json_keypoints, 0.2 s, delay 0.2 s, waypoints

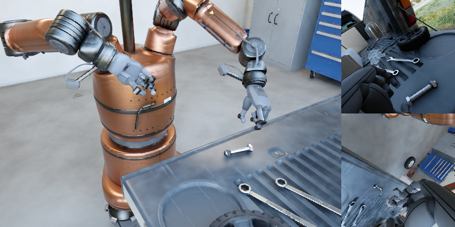R 589 -270 1033, 84 27 -46, -47 79 -40, 27, tips 13 12 90, 13 67 92, 5 36 62, -8 34 55. L 687 -31 901, 4 -35 -93, -95 27 -14, 22, tips 13 -15 90, 14 -64 91, 5 -36 62, -8 -33 55. Camera 1070 -562 1326, -69 50 -52, 59 81 -1
{"right": {"points": [487.5, -302.5, 1088.3, 599.8, -288.9, 1042.0, 577.9, -252.1, 1023.2], "thumb": [12.7, 12.1, 90.5], "index": [13.0, 66.7, 91.5], "middle": [5.5, 36.4, 62.3], "ring": [-8.2, 34.1, 55.4]}, "left": {"points": [682.8, 11.8, 1013.4, 667.1, -24.9, 898.3, 707.4, -36.3, 904.2], "thumb": [13.3, -15.2, 90.4], "index": [13.6, -63.9, 91.1], "middle": [5.2, -36.3, 62.1], "ring": [-8.1, -33.5, 55.4]}}

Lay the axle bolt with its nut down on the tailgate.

{"right": {"points": [487.5, -302.4, 1088.2, 599.9, -289.0, 1041.9, 577.9, -252.0, 1023.1], "thumb": [12.7, 12.0, 90.4], "index": [13.0, 66.8, 91.5], "middle": [5.5, 36.5, 61.9], "ring": [-8.2, 34.2, 54.0]}, "left": {"points": [662.3, 18.2, 1037.0, 646.2, -18.2, 921.9, 686.5, -29.7, 927.6], "thumb": [13.2, -15.4, 90.4], "index": [13.3, -64.2, 90.9], "middle": [5.2, -36.8, 61.9], "ring": [-8.1, -33.4, 55.5]}}
